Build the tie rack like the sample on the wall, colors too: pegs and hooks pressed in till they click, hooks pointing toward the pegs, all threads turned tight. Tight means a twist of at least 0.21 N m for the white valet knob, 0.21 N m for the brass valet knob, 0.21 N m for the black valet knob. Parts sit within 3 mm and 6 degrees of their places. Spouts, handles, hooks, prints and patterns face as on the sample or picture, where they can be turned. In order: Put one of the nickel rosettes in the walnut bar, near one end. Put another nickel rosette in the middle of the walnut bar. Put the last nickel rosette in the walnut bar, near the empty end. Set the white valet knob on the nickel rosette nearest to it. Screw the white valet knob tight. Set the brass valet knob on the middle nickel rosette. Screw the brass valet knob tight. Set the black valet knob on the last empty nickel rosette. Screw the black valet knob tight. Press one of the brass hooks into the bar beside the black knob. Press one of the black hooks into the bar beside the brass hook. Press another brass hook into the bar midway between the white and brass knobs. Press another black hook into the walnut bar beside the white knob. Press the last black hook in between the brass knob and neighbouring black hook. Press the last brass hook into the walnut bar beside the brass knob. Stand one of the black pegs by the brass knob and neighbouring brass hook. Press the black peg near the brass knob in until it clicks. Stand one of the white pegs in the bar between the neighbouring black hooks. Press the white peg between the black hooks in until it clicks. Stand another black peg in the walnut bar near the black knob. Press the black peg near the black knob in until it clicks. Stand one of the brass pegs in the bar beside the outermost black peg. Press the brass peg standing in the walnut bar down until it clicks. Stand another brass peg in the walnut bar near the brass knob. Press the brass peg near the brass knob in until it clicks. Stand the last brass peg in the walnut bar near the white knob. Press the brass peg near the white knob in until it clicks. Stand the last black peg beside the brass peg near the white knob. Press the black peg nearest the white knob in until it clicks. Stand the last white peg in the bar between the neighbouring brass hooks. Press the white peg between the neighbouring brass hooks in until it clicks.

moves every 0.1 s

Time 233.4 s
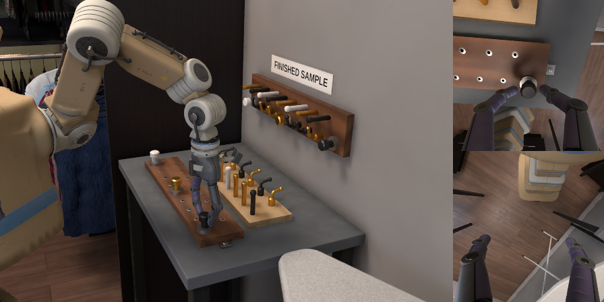C521 R408580382500600500559500581126t500426646i500574647e351516375 L488626479500600500559500419037t500527646i500474646e438527469

L499499500500446499500
L498499500500447499500e501500500
L498498500500447500500e502504496
L499498500500446500500
L499499500500448500500
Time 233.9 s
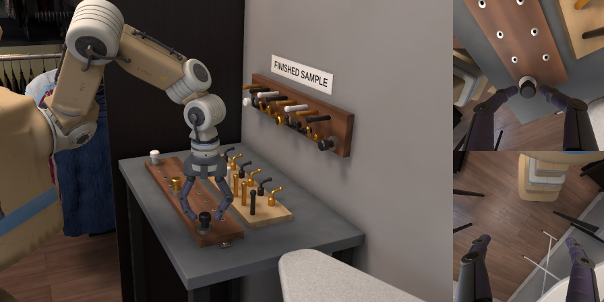C521 R408580382500600500559500581126t500426646i500574647e351517375 L488626479500600500600500507037t500527646i500474646e438527469

L499499500500447500500e502501499
L499498501500446500500
L499498500500446500500e502502499
L498499500500447500500
L499499500500447500500
